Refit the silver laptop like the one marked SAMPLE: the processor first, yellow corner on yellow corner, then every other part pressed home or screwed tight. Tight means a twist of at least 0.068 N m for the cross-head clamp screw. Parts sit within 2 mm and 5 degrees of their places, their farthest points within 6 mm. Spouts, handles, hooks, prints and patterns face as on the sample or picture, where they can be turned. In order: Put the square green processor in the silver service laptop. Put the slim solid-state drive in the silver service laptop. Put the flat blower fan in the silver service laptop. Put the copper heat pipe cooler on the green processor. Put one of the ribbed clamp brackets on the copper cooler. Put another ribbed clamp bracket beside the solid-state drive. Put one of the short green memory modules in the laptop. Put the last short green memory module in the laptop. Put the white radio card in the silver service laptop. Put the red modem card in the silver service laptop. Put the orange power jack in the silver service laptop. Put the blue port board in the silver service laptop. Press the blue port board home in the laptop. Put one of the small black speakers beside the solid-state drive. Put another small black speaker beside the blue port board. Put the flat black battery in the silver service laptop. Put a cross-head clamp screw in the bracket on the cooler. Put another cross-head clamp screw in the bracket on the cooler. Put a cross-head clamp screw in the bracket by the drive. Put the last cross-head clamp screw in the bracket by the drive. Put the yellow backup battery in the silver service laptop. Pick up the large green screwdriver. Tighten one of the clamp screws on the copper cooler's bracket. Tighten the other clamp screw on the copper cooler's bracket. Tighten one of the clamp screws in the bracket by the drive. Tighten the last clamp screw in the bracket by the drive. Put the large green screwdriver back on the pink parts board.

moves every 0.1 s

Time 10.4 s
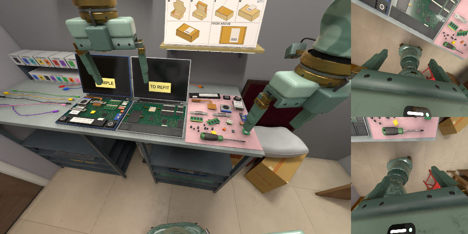C546 R559557295500600500600500507110e625514270 L466541320501600500600499509110e407499279 E496546

hold
L500500499 B501501500
B503502501
B507503501
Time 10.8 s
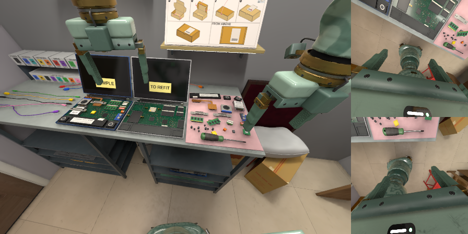C546 R559557296500600500600500508110e625514270 L466541320500600501600499509110e407499279 E496546

B510505502
B513508503
R499499499 B516510503
B518511503
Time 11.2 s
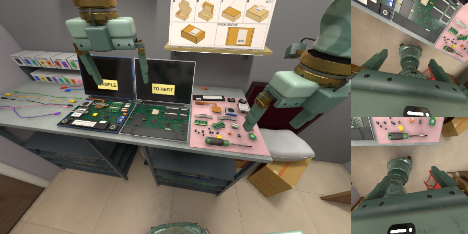C546 R559557295500600500600500508110e626514269 L466541320501600500600499509110e408499278 E496546

B520512504
B523513505
B525514505
B526514505
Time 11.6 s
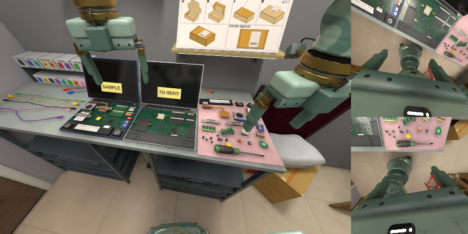C546 R559557295500600500600500508110e626514268 L466541320501600500600499509110e408499278 E496546

B526515505
B526515505
B526515505
B526515505
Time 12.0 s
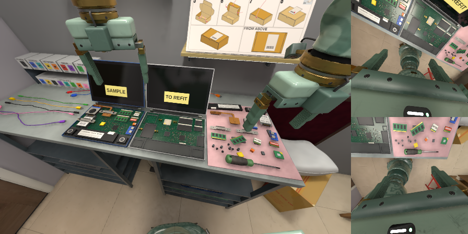C546 R559557295500600500600500508110e626514268 L466541320501600500600499509110e408499278 E496546

B525515505
B523514504
B522513504
B520511504
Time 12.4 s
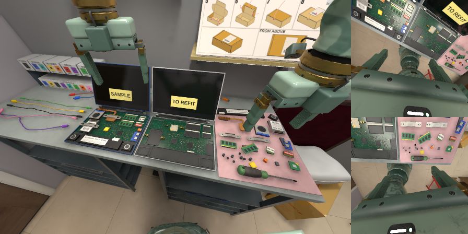C546 R559557295500600500600500508110e626514269 L466541320501600500600499509110e408499278 E496546

B517510504
B514508503
B512506502
B509505501
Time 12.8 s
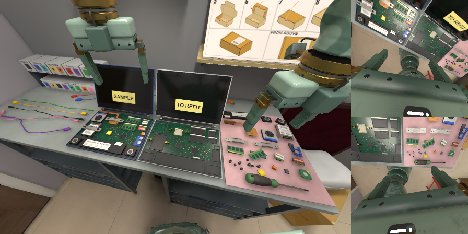C546 R559557295500600500600500508110e626514269 L466541320501600500600499509110e408499278 E496546

B505503501
L500499499
hold
hold
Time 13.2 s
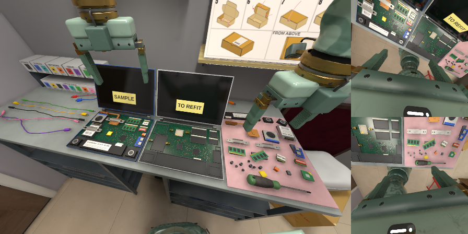C546 R559557295500600500600500508110e625514270 L466541320501600500600499509110e407499279 E496546

hold
hold
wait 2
E497500
E479500
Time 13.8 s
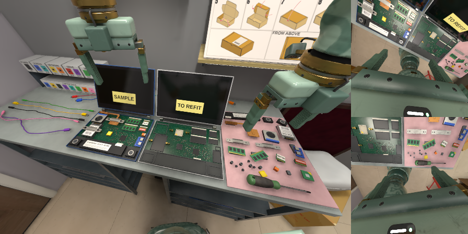C546 R558557296500600500600500508110e625514270 L466541320501600500600499509110e407499279 E496546

E448500
E417500
E399500
E402500
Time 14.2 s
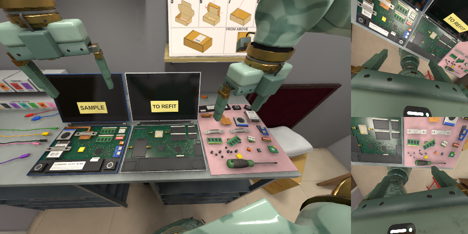C546 R537557309500600500593500536110e608514304 L441541306500600501593499537110e397499250 E479546

E425500
hold
hold
hold
